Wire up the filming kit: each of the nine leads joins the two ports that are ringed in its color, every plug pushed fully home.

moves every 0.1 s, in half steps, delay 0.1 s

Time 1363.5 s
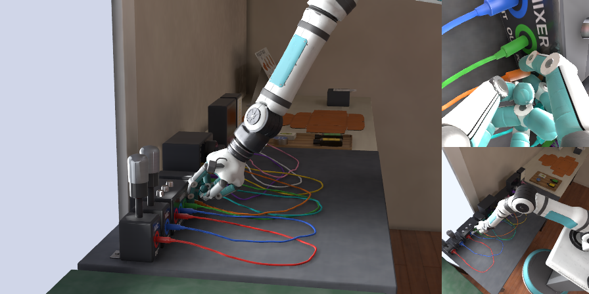C512 R489613646441580510491482598020t500518626i521492648m511513647r516490603l522508579e584479648

Ri488506497m493497499
Rm492495499
Rm494491497
Ri494505498m498488496
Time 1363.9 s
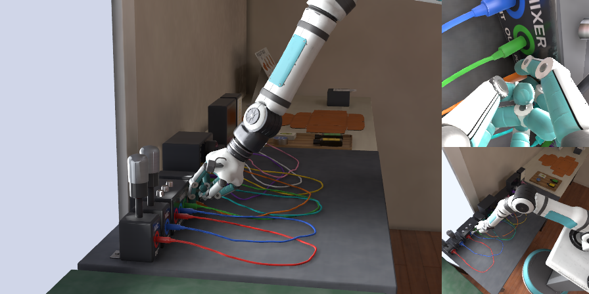C512 R489613646441580510491482598019t500518625i512494647m504515648r516490603l522508579e584479648

Ri493505497m504486494
Ri492505497m510486495
hold
hold
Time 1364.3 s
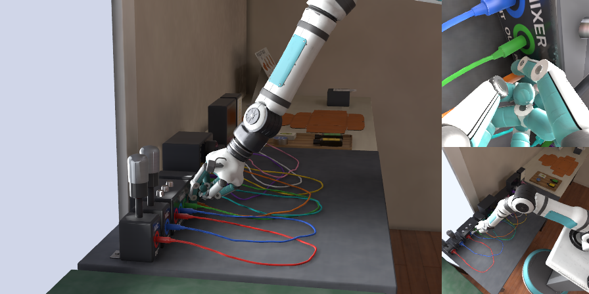C512 R489613646441580510491482598017t500518626i510490648m506511647r516490602l522508579e584479648

Rm497507501
hold
Rm495506501
R506498501
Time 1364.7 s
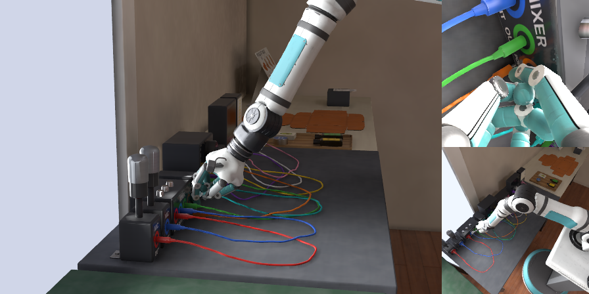C512 R489613646441580510491482598018t500519626i503497644m509511646r516490602l522508579e584479648

R520494500500500502500
R536490499501502506500
R549488499501502508500
R553490502502502510500
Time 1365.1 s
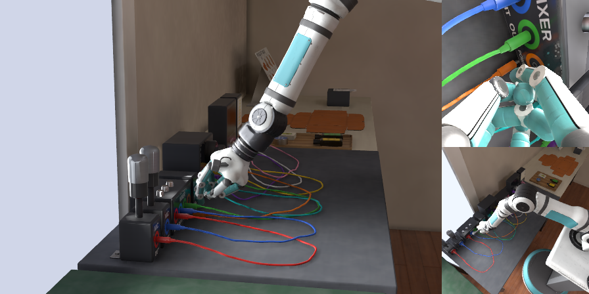C512 R494612646439578511492481598019t500519625i504498644m509512647r516490602l522508579e585475647

R552492505502502512500
R545492504502502512500
R529496501
hold
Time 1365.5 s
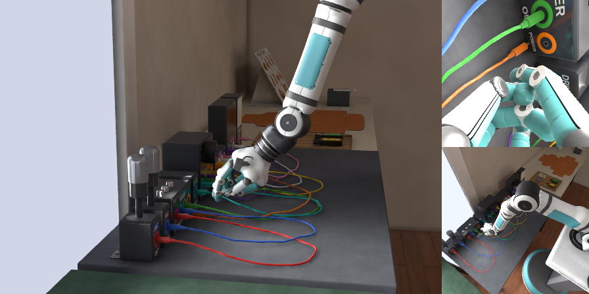C512 R503611646434574512495479598019t500519624i504498644m509512647r516490602l522508578e587472646

hold
hold
Rt500509485i510498502m506508500r494496508
Rt500485513i510498501r492498511
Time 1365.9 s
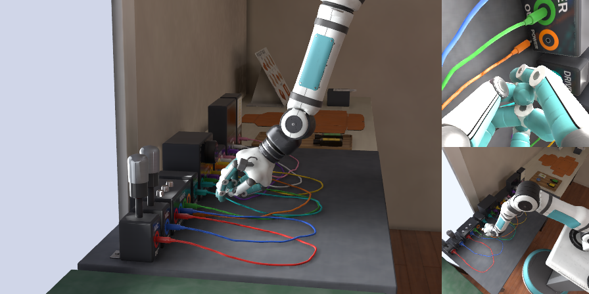C512 R504611646433573513495479598020t500518625i505497645m509513647r516490603l522508579e587471645

Rt500483509i510498501m506508500r492499511
Rt500483507i510497500r492500511
Rt500482506i511496501r496501509
Rt500479508i511496502r498501508
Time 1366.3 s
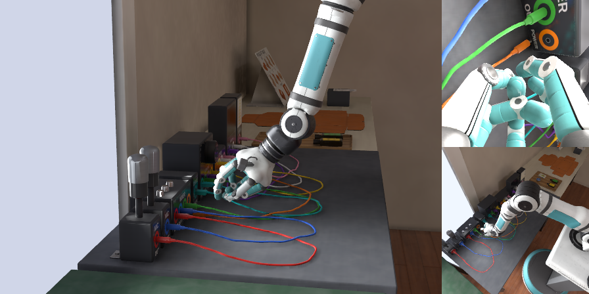C512 R504611646433573513495479598011t500500635i516495645m515521647r509488616l521507589e587471645

Rt500483507r498502508
Ri504499501r498503508
Rt500496502r498503507
Rt500498501r498503507
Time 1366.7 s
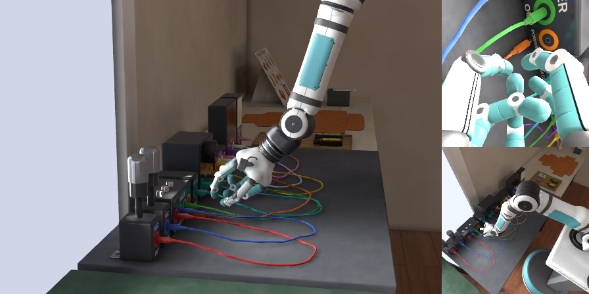C512 R504611646433573513495479598022t500481643i525492647m515521647r506491626l520506593e587471645

Rt500498501r499502504
Rt500498502
Rt500507502r504495491
Rt500522494r507491486
Rt500531479r507491485
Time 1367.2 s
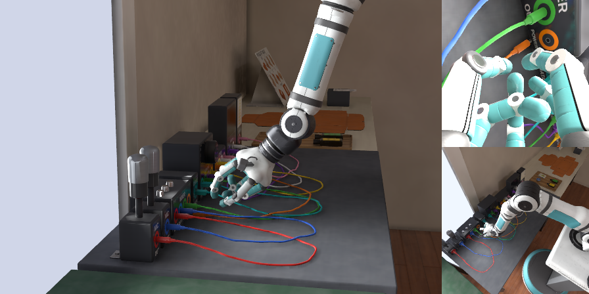C512 R504611646433573513495479598019t500487645i525492647m515521647r508489624l520506593e587471645

Rt500532469r505494487
Rt500528468r502494488
Rt500523473r500494489
Rt500522470r499493488
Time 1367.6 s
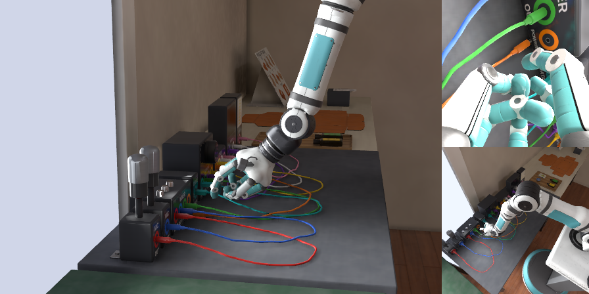C512 R504611646433573513495479598019t500508631i525492647m515521647r514489615l521507588e587471645

Rt500520470r499493488
Rt500519474r499493488
Rt500519474r499493487
Rr499493487
Rt500518473r499492486
Rt500518472r499492486
R502498502t500517471r499492485
R500508500501496504500
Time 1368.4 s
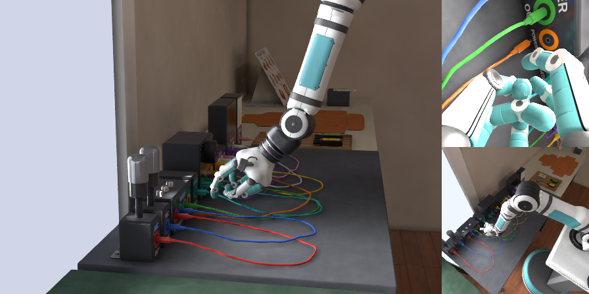C512 R504611646433573513495479598020t500511629i525492647m515521647r514491610l521508585e587471645

R499518494502494510500t500517475r498492485
R498528490500492512500t500517475
R498534490500492510500r498493485
R501532496501494508500t500517474
